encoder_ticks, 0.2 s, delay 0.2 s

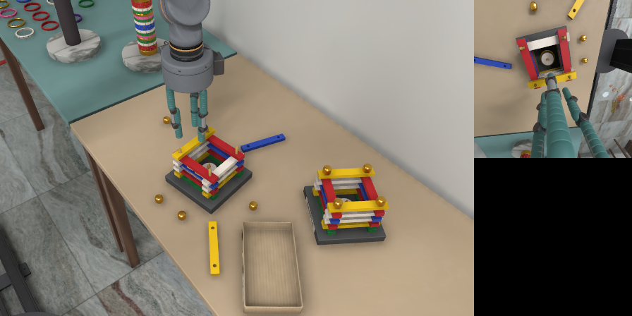R joints 6 -5 56 95 -9 34 40, 618 -19 133, 0 0 -100, -75 -66 0, 43. Torso joints 864. Camera 256 -592 760, 45 51 -73, 78 -63 4
2114,1986,2682,3127,1943,2436,2507,43,864

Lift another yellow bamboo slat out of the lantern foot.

2116,1986,2687,3130,1951,2424,2503,43,864
